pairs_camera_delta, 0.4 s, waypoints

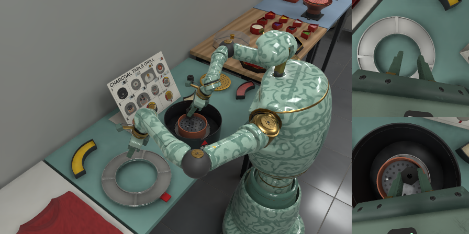R 71 -27 1564, -43 62 66, 16 -66 73, 33. L -188 142 1322, -38 65 65, 11 -67 73, 34. Base. Camera 1130, 0 -74 -67

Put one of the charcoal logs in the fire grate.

R: position x=-1 y=+13 z=+11 grip=-33 | base forward=+0 left=+0 turn_left=+0.0
